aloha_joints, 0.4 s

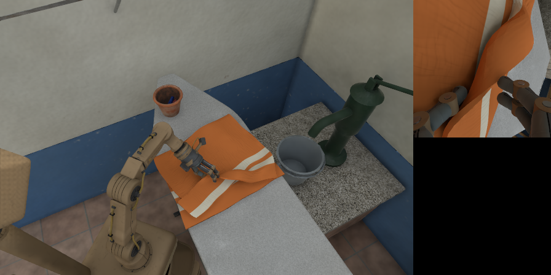R joints 5 17 82 -81 105 67, 342 -192 918, -12 -73 -67, -11 -66 74, 31, tips 0 -23 122, 10 22 123, -10 22 123. Torso joints 227. Camera -82 -350 1791, 54 21 -82, 33 -94 -3
[0.085, 0.305, 1.437, -1.414, 1.832, 1.170, 0.29, 0.000, -0.023, 0.122, 0.010, 0.022, 0.123, -0.010, 0.022, 0.123, 0.227]

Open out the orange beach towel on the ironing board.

[0.114, 0.282, 1.469, -1.405, 1.802, 1.177, 0.29, 0.000, -0.023, 0.122, 0.010, 0.022, 0.123, -0.010, 0.023, 0.123, 0.227]
